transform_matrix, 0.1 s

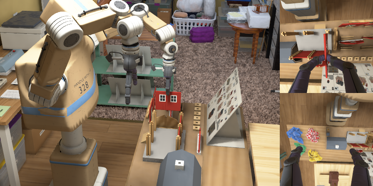R 336 -234 535, 0 0 -100, 0 100 0, 126, tips 0 -74 146, 0 74 147. L 421 289 267, 0 -6 -100, 0 100 -6, 0, tips 0 7 145, 0 -8 146. Base. Camera 574 -1473 1181, -15 87 -46, 99 16 -1
right matrix: -1.000 0.001 -0.001 0.336 0.001 1.000 0.000 -0.234 0.001 0.000 -1.000 0.535; gripper: 0.126; thumb: 0.000 -0.074 0.146; index: 0.000 0.074 0.147
left matrix: -1.000 -0.002 0.002 0.421 -0.002 0.998 -0.058 0.289 -0.002 -0.058 -0.998 0.267; gripper: 0.000; thumb: 0.000 0.007 0.145; index: 0.000 -0.008 0.146
base: 0.000 0.000 0.000

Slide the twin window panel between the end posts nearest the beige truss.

left matrix: -1.000 -0.002 0.002 0.421 -0.002 0.998 -0.058 0.290 -0.002 -0.058 -0.998 0.263; thumb: 0.000 -0.014 0.133; index: 0.000 0.023 0.126
